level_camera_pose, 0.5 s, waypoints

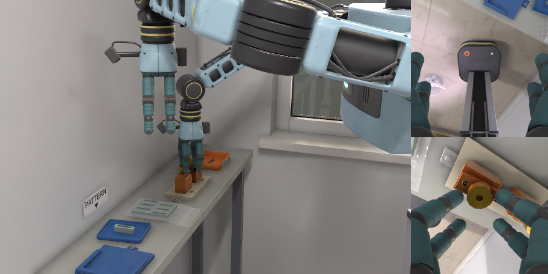R -39 532 1413, 0 100 0, -20 0 98, 32, tips 18 -24 131, 19 24 131, -19 24 131, -19 -24 131. L -81 258 933, 0 100 0, -8 0 100, 112, tips 19 66 131, 19 -66 131, -19 -66 131, -19 66 131. Base. Camera 618, 0 30 95, 100 -1 0
R490633603500600500480500598032t500500500i500500500m500500500r500500500 L480565483500600500492500600112t500500500i500500500m500500500r500500500 B500500500

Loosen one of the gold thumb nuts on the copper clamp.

R488633598500600500582500557007t500508499i500492500m500492500r500508500
